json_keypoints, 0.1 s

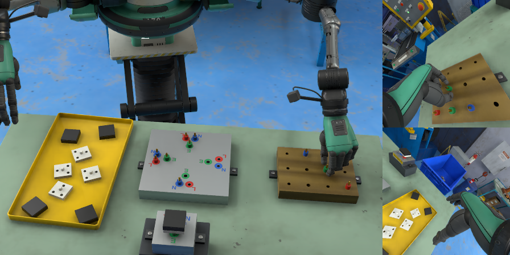R 539 -344 272, 0 0 -100, 100 0 0, 96, tips 15 -12 123, 21 106 124, 4 106 125, -13 107 122, -28 104 102. L 631 383 48, -1 0 -100, -100 0 1, 12, tips 15 -27 124, 15 -66 126, 6 -43 74, -10 -41 66, -22 -39 60. Base. Camera 1456 -86 997, -73 11 -68, 15 99 0
{"right": {"points": [538.9, -343.8, 392.4, 480.8, -343.8, 272.4, 596.8, -343.8, 272.4], "thumb": [15.0, -12.0, 123.1], "index": [21.1, 105.6, 124.2], "middle": [4.0, 106.3, 125.3], "ring": [-12.5, 106.7, 121.6], "little": [-28.1, 104.4, 102.2]}, "left": {"points": [631.5, 383.4, 168.1, 614.5, 383.4, 48.3, 646.9, 383.4, 48.0], "thumb": [14.9, -27.4, 124.1], "index": [15.4, -66.1, 125.6], "middle": [6.2, -43.5, 74.1], "ring": [-10.2, -40.6, 65.8], "little": [-21.8, -38.8, 59.7]}, "base": [0.0, 0.0, 0.000]}

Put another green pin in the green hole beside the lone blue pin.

{"right": {"points": [538.8, -343.8, 392.4, 480.8, -343.8, 272.4, 596.8, -343.9, 272.4]}, "left": {"points": [631.8, 383.4, 166.7, 616.5, 383.4, 46.8, 645.4, 383.4, 46.6], "thumb": [14.9, -30.4, 124.1], "index": [15.4, -62.1, 125.6], "middle": [6.3, -43.7, 73.4], "ring": [-10.3, -40.7, 65.3], "little": [-21.5, -38.7, 59.7]}, "base": [0.1, 0.0, 0.000]}
